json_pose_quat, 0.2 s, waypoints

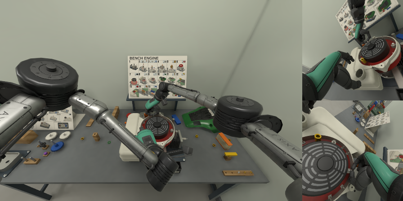R 578 -14 224, 3 -18 -98, 3 98 -18, 0, tips 17 35 107, 19 54 108, 6 43 71, -10 41 63, -21 39 57. L 349 23 274, 31 16 -94, -88 -32 -34, 69, tips 15 -5 124, 24 -89 126, 6 -89 125, -10 -40 66, -21 -39 60. Base. Head 0 35. Camera 95 0 703, 81 0 -59, 0 -100 0
{"right": {"position": [0.578, -0.014, 0.224], "rotation": [0.015, 0.013, 0.996, -0.092], "gripper": 0.000, "thumb": [0.017, 0.035, 0.107], "index": [0.019, 0.054, 0.108], "middle": [0.006, 0.043, 0.071], "ring": [-0.010, 0.041, 0.063], "little": [-0.021, 0.039, 0.057]}, "left": {"position": [0.349, 0.023, 0.274], "rotation": [0.155, -0.808, 0.563, -0.082], "gripper": 0.069, "thumb": [0.015, -0.005, 0.124], "index": [0.024, -0.089, 0.126], "middle": [0.006, -0.089, 0.125], "ring": [-0.010, -0.040, 0.066], "little": [-0.021, -0.039, 0.060]}, "base": [0.000, 0.000, 0.000], "head": [0.001, 0.620]}

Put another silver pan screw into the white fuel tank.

{"right": {"position": [0.580, -0.012, 0.218], "rotation": [0.016, 0.009, 0.996, -0.087], "thumb": [0.017, 0.036, 0.107], "index": [0.019, 0.051, 0.108], "little": [-0.021, 0.039, 0.058]}, "left": {"thumb": [0.015, -0.004, 0.124], "index": [0.024, -0.088, 0.126], "middle": [0.007, -0.089, 0.126]}, "head": [0.002, 0.619]}
